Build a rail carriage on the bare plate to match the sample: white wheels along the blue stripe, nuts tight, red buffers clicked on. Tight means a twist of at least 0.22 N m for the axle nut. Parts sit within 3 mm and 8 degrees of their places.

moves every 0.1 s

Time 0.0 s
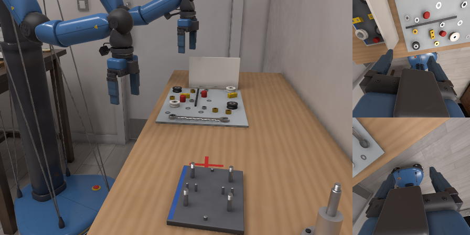C522 R460575482500600500453500412094e386524511 L512556584500600500453500412094e440522608

hold
B501499503
B503496510
R500500500 L500500500 B506491519
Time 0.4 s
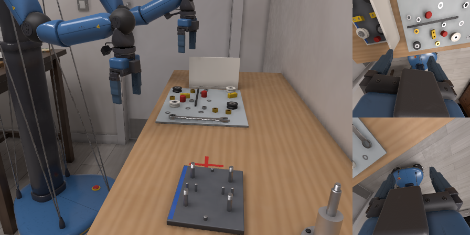C522 R462575483500600500455500411094e387524511 L512556587500600500455500411094e439522608

B509486529
B512482538
B515479546
B517476553
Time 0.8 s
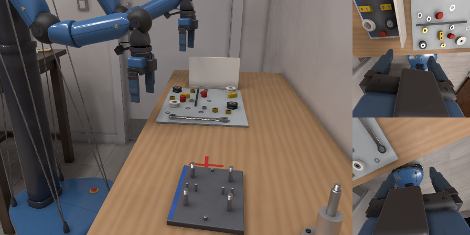C522 R476575488500600500466500406094e396524506 L512556596500600500467500406094e437522609

B519473560
B522471566
B524469571
B524468575
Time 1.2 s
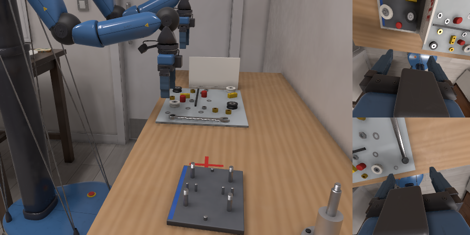C522 R496575500500600500487500401094e414524501 L509556614500600500487500401094e434522610

B525466577
B526465579
B526466578
B526467577
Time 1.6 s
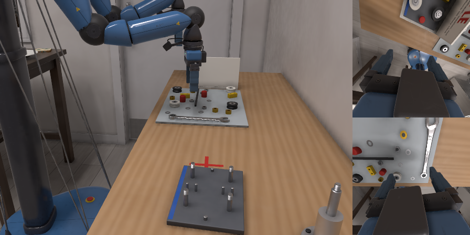C522 R517575518500600500511500401094e436524500 L501556631500600500511500401094e429522610

B525467575
B523469571
B521471566
B519473560
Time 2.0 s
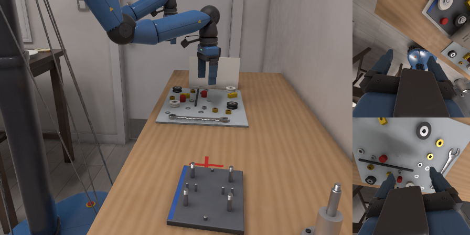C522 R531575539500600500533500405094e457524503 L491556646500600500533500405094e425522609

B517476553
B515480546
B512483538
B508487529
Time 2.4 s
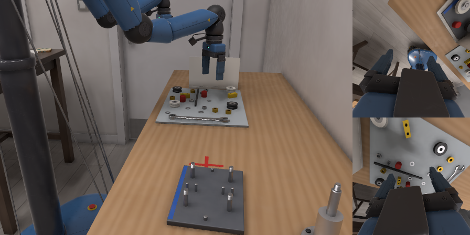C522 R536575551500600500544500410094e469524508 L484556653500600500544500410094e422522608

B505491519
B503496509
hold
hold
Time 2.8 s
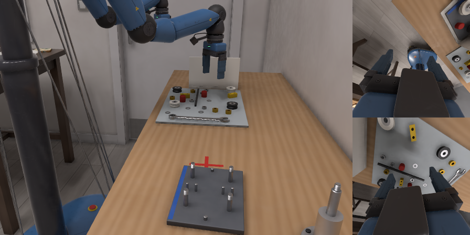C522 R538575555500600500547500412094e472524510 L481556655500600500547500412094e421522608

hold
hold
hold
hold
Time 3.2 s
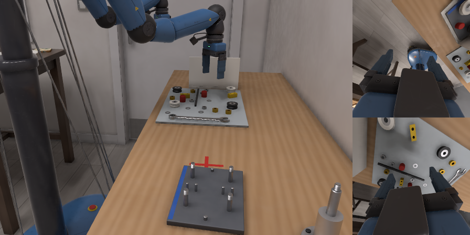C522 R537575555500600500547500412094e472524510 L481556655500600500547500412094e421522608

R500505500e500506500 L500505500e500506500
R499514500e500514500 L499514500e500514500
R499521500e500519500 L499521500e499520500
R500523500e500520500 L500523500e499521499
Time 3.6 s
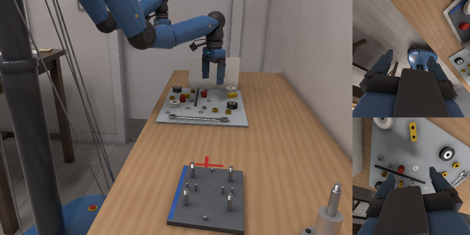C522 R537583555500600500547500412094e472529509 L481563655500600500547500412094e421528608

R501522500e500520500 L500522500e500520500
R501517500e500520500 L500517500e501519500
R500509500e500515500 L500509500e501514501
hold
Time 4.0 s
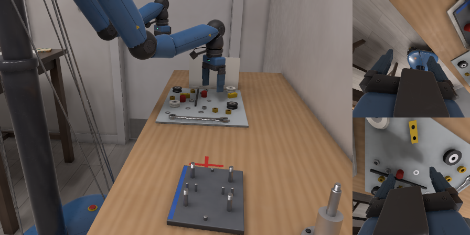C522 R538589555500600500547500412094e472537510 L481569655500600500547500412094e421536608

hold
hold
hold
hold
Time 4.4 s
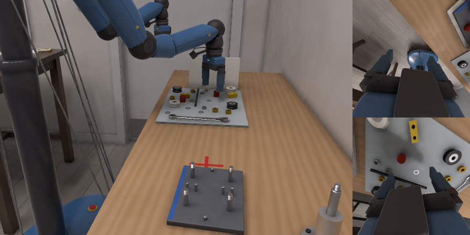C522 R537589555500600500547500412094e472537510 L481569655500600500547500412094e421536608

R500500499500500500460 L499501499
R502500493500500500460 L495505495
R504500484500500500460 L488509491
R507500470500500500460 L479514484
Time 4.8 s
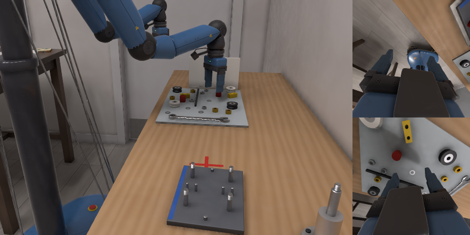C522 R539589550500600500547500412064e472538508 L477572652500600500547500412094e419538606

R510499458500500500462 L470517476
R513499449 L463518471
R514500445 L459516468
R513500449 L458513468
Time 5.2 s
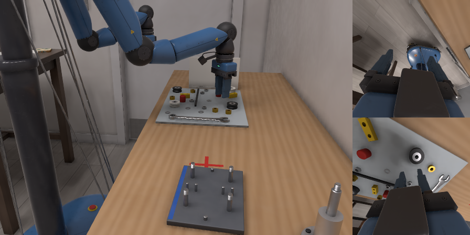C522 R545589527500600500547500412033e471540499 L461580639500600500547500412094e403546594

R511501458 L459511468
R508502471 L459507468
R505504482 L458503468
R503504490 L458500468
